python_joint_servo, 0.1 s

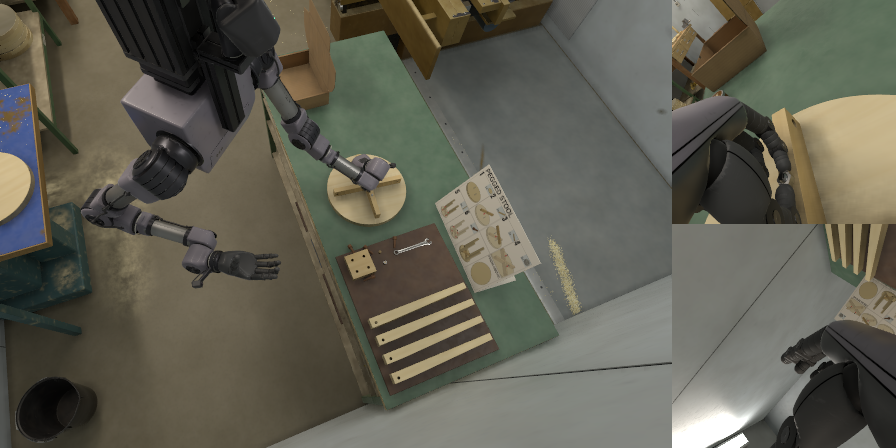R joints -50 15 135 0 25 -172, 310 -284 1374, 53 17 83, 81 18 -56, 96, tips 15 -12 123, 26 105 124, 5 106 125, -16 106 122, -40 102 103. L joints 20 3 46 -21 -96 143, 393 388 925, 0 0 -100, 78 -63 0, 3, tips 15 -32 108, 22 -57 110, 5 -43 74, -11 -40 66, -27 -37 59. Torso joints 738. Base. Camera 591 -510 2409, -12 38 -92, 91 42 5
right.servo_j([-0.871, 0.266, 2.350, 0.001, 0.443, -3.007])
right.gripper.move(0.096)
right.move_thumb(0.015, -0.012, 0.123)
right.move_index(0.026, 0.105, 0.124)
right.move_middle(0.005, 0.106, 0.125)
right.move_ring(-0.016, 0.106, 0.122)
right.move_little(-0.040, 0.102, 0.103)
left.servo_j([0.353, 0.051, 0.805, -0.358, -1.670, 2.488])
left.gripper.move(0.003)
left.move_thumb(0.015, -0.032, 0.108)
left.move_index(0.022, -0.057, 0.110)
left.move_middle(0.005, -0.043, 0.074)
left.move_ring(-0.011, -0.040, 0.066)
left.move_little(-0.027, -0.037, 0.059)
torso.move(0.738)
base.move(0.000, 0.000, 0.000)

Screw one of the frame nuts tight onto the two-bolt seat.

left.servo_j([0.352, 0.051, 0.803, -0.359, -1.667, 2.487])
left.gripper.move(0.000)
left.move_thumb(0.017, -0.044, 0.103)
left.move_index(0.021, -0.048, 0.103)
left.move_middle(0.005, -0.043, 0.072)
left.move_ring(-0.011, -0.040, 0.064)
left.move_little(-0.027, -0.037, 0.057)
